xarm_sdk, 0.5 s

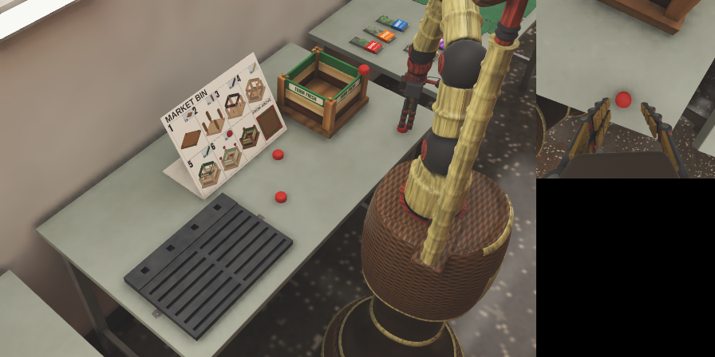R 258 -450 877, 1 0 -100, 27 -96 1, 62. Base. Camera -118 1140 2306, 34 -57 -75, -86 -50 0
arm.set_servo_cartesian([258.4, -450.3, 877.3, 179.7, -0.3, 15.7])
arm.set_gripper_position(399)
base.move(0.0, 0.0, 0.0)

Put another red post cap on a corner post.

arm.set_servo_cartesian([263.5, -444.3, 850.7, 179.7, -0.3, 15.7])
base.move(0.1, 0.0, 0.0)
